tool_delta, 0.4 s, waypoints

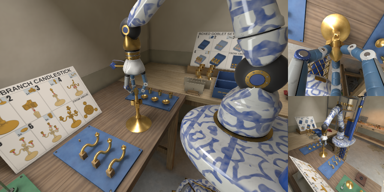R -50 284 540, 0 100 1, 67 0 74, 21, tips 0 -18 146, 16 10 146, -16 9 147. Base. Camera 1274, -2 50 87, 100 5 0

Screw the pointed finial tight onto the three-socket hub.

R499499498500499593485t500511495i486493493m515489491 B500500500
